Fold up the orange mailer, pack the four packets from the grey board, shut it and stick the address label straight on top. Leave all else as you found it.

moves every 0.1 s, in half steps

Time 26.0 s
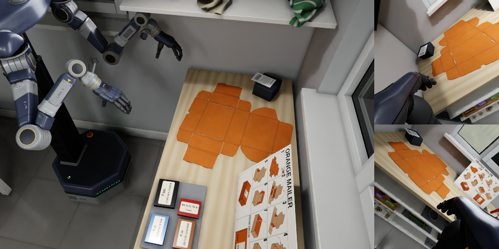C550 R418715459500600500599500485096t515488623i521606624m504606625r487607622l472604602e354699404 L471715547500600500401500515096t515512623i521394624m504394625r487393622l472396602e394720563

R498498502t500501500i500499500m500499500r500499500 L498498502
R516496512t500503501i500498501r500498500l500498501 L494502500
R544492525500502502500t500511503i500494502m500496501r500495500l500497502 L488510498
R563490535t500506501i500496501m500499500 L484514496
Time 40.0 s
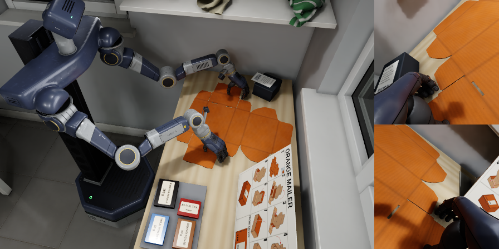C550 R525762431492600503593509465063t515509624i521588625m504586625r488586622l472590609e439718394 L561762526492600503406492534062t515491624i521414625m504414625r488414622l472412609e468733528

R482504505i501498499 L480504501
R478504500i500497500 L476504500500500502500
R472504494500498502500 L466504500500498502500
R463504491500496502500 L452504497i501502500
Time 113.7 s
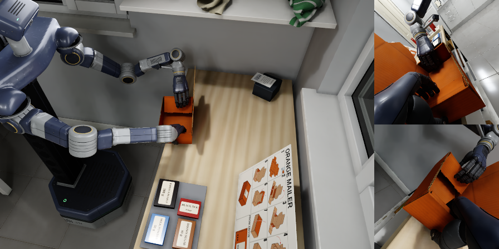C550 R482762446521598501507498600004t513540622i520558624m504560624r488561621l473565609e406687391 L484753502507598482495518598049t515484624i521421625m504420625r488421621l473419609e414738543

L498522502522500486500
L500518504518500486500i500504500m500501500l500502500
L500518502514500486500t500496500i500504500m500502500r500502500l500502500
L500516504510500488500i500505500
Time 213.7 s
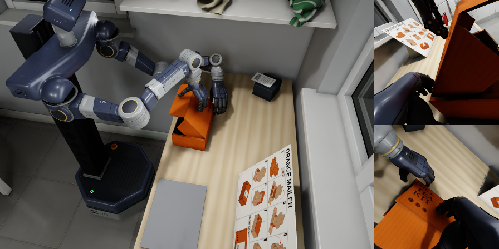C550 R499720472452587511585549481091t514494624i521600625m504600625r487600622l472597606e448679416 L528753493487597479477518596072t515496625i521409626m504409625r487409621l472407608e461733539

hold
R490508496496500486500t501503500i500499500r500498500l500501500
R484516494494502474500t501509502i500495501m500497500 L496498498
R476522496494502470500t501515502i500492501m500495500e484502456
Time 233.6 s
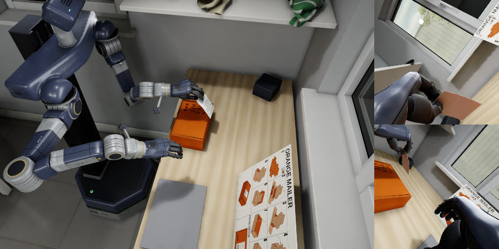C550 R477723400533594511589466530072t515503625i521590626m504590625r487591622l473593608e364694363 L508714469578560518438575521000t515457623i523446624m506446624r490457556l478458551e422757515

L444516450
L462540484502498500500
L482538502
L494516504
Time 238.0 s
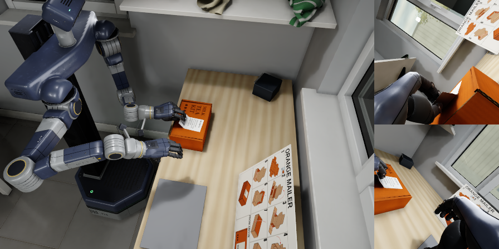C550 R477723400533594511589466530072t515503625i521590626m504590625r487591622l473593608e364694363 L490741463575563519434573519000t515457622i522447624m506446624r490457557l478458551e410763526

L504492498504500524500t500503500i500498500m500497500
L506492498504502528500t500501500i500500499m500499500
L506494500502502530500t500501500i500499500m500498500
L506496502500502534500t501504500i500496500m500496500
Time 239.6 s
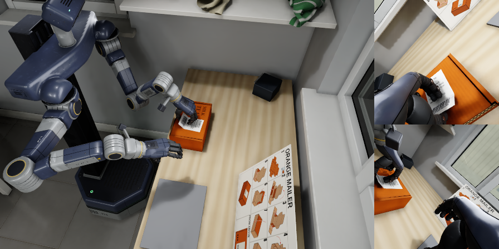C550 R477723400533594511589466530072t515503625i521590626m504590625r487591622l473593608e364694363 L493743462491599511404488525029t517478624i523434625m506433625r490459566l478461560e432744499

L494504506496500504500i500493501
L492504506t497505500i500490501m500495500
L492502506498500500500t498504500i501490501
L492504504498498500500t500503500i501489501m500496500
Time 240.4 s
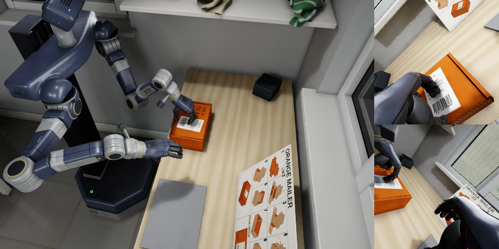C550 R477723400533594511589466530072t515503625i521590626m504590625r487591622l473593608e364694363 L490742463490599506404488525046t515483624i523422625m506423625r490459566l478461560e430746499

L492504504498498500500t500505500i501487500m500495500
L494504504
L494504504498500500500t500505500i501488500m500495500
L494504504498500500500t500504500m500496500
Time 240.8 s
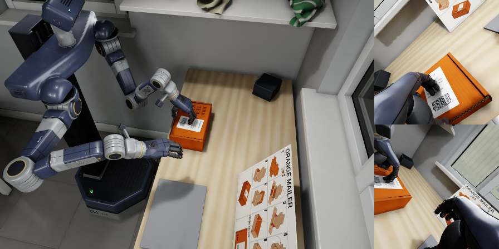C550 R477723400533594511589466530072t515503625i521590626m504590625r487591622l473593608e364694363 L489742464490599504404489525058t515488624i524413625m506418625r490459566l478461560e430747500

L494498504t500504500i500491500m500496500
L498490504500498502500i500494499m500498500
L514486498500500504500i500501500
L534484494i500508500
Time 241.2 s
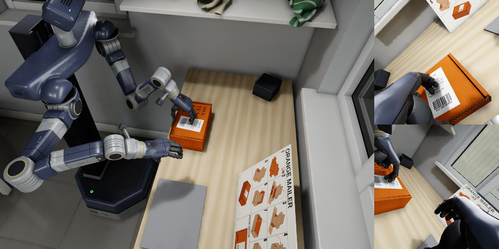C550 R477723400532594511589466530072t515503625i521590626m504590625r487591622l473593608e364694363 L490741463488599503404488525067t515492624i524405625m506415625r490459566l478461560e431745499

L554488488500500502500i500509501
L562496486
L542504492500500500500
L514510498
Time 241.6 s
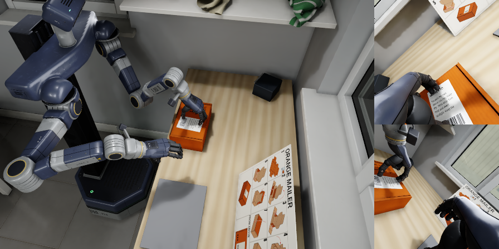C550 R477723400532594511589466530072t515503625i521590626m504590625r487591622l473593608e364694363 L501740461486599504404486525063t515492624i524414626m506415625r490459566l478461560e437739497

L500512502
L494512504
L480508506
L464506510
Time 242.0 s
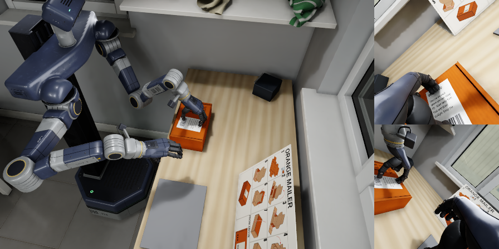C550 R477723400533594511589466530072t515503625i521590626m504590625r487591622l473593608e364694363 L500742461488599503404487525064t515492624i524412625m506415625r490459566l478461560e436741498

L456506514
L454506514i499503500
L454506514i499504500
L454506512502500504500
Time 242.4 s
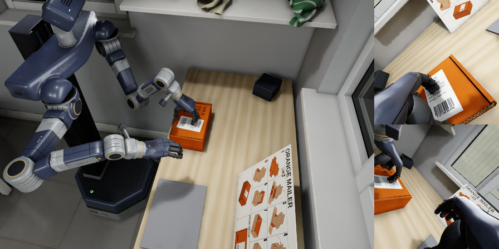C550 R477723400533594511589466530072t515503625i521590626m504590625r487591622l473593608e364694363 L491742463488599503404488525063t515492624i524413625m506415625r490459566l478461560e431745500

L454506512i500504500
L454506514
L452504514
L456504512
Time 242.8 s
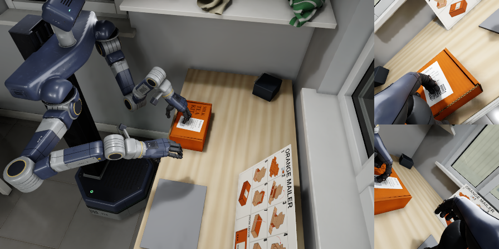C550 R477723400533594511589466530072t515503625i521590626m504590625r487591622l473593608e364694363 L481742466488599503404487525062t515492624i523416625m506414625r490459566l478461560e427749501

L472504508
Li500499500
Li500498500
Lm500501501
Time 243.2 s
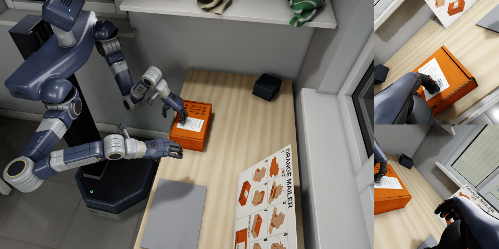C550 R477723400533594511589466530072t515503625i521590626m504590625r487591622l473593608e364694363 L478742466487599503404487525062t515492624i523416625m506414625r490459566l478461560e426750502

Rt500497500i500503500m500503500r500503500l500502499 L496500504500500500500i500498500
L492480504498500492500i500498500
Rt500496500i500504500m500504500r500505500l500503499 L492458506496500482500t500501500i500498500m500500501
Rt500496500i500503500m500503500l499504498 L496454516494502480500m500499500
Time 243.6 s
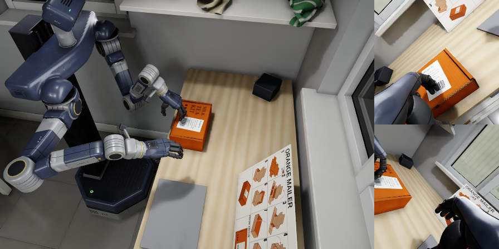C550 R477723400532594511589466530078t515500625i521593626m504593625r487594622l473593608e364694363 L478738467494600502403494525063t515492624i524414625m506414626r490459566l478461560e426750502

Rt500495500i500504500m500504500r500504500l499505498 L504464526494502482500t500504500i500496500m500496499
Ri500504500m500504500r500504500l499505498 L512476540496504486500
Rt500496500i500504500m500505500r500504500l499505497 L518484552496506488500t500504500i500497500m500496499
Rt500497500i500504500m500504500r500504500l500504498 L520488556496506488500t500504500i500497500m500496500
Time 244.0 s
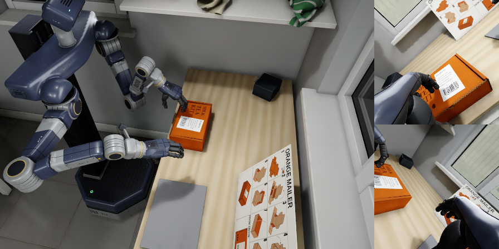C550 R477723400533594511589466530088t515495625i521599626m504598625r487599622l472598606e364694363 L481732475506600498404506528070t515496624i524410625m506411625r490459566l478461560e427751505

Rt500496500i500504500m500504500r500504500l500504498 L520490556496506490500t500504500i500496500m500496500
Rt500496499i500504499m500504500r500504500 L520490556496506490500t500505500i500495500m500495500
Rt501496499i500503499m500505500r500504500l500504498 L520490556496506488500i500496500
Rt501496499i500503499m500504500r500504500l500503498 L520488554496506488500t501505500i500495500m500495500
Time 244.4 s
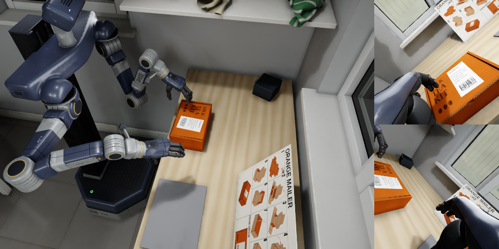C550 R477723400533594511589466530096t515490624i521601626m504603625r487604622l472602604e364694363 L486730487514599494407515532081t514501624i524405625m507405625r490459566l478461560e428753511

Rm500503500 L520488554496506488500t501504500i500496500m500496500
L520490556496506488500t500505500i500495500m500495500
L520490556496506488500t500504500m500496500
L520490556496506490500t500505499i500496500m500495500
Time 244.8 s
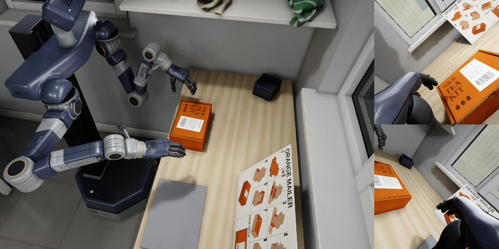C550 R477723400533594511589466530096t515488623i522605625m504606625r487607622l473601604e364694363 L491727498523597490410525536092t515507624i524399625m507400625r490459566l478461560e429755516

L520490556496506490500i500497499m500496500
L520490556496506488500t500504499i500496499m500495500
L518490552496506488500t500503499e510500510
Re504490500 L510492532
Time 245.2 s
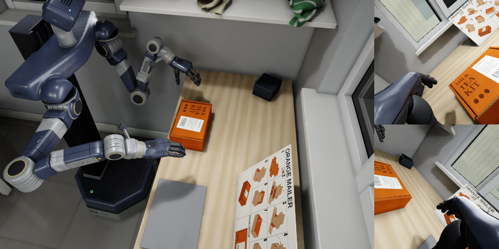C550 R477723400533594511589466530096t515488623i522605624m504606625r487607622l473601604e364694363 L496725510530594486414533539096t515512623i524394624m507394625r490459566l478461560e432755519

hold
hold
hold
hold
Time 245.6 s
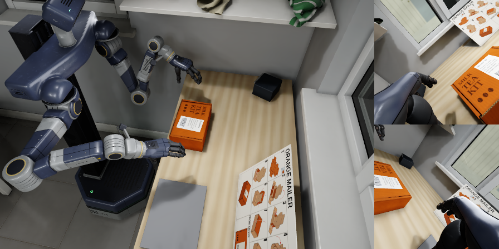C550 R477723400533594511589466530096t515488623i522605624m504606625r487607622l473601604e364693363 L497725511531594486415534540096t515512623i524394624m507394625r490459566l478461560e432755519

hold
hold
hold
hold
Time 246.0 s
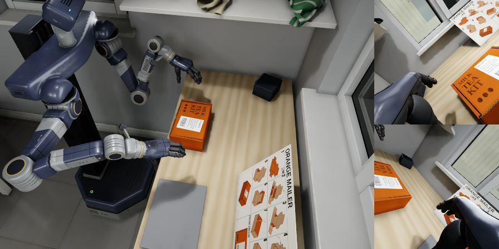C550 R477723400532594511589466530096t515488623i522605624m504606625r487607622l473601604e364693363 L497725511531594486415534540096t515512623i524394624m507394625r490459566l478461560e432755519

hold
hold
hold
hold
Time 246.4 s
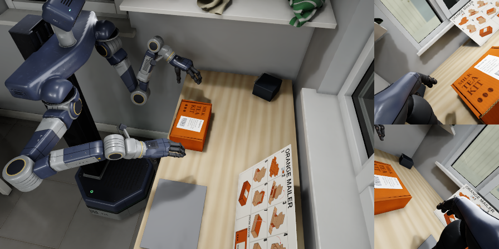C550 R477723400532594511589466530096t515488623i522605624m504606625r487607622l473601604e364693363 L497725511531594486415534540096t515512623i524394624m507394625r490459566l478461560e432755519

done
